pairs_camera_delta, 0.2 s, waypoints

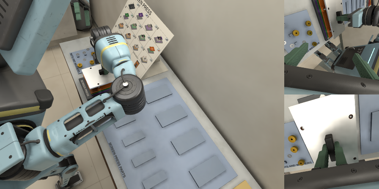R -182 -118 882, -11 54 84, 46 77 -44, 16. L -283 -358 872, 9 98 16, -6 17 -98, 110. Base. Camera 1631, 10 -54 -83

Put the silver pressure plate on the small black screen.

R: position x=-1 y=+5 z=+7 rotation rx=-0.1 ry=+0.4 rz=+0.2 grip=-16 | L: position x=+0 y=+0 z=-1 | base forward=+0 left=+0 turn_left=+0.0
